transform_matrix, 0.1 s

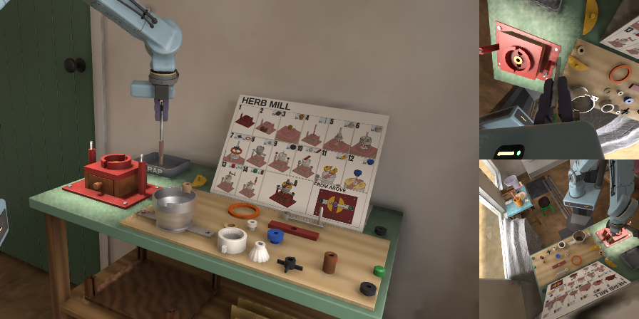R 517 382 217, 3 18 -98, 98 -18 0, 8. Base. Camera 409 -626 429, 29 91 -30, 96 -28 7
matrix: 0.181 0.983 0.033 0.517 0.967 -0.184 0.176 0.382 0.179 0.001 -0.984 0.217; gripper: 0.008
base: 0.000 0.000 0.000

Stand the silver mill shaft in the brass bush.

matrix: 0.189 0.982 0.029 0.468 0.967 -0.191 0.170 0.395 0.173 -0.004 -0.985 0.228; gripper: 0.000
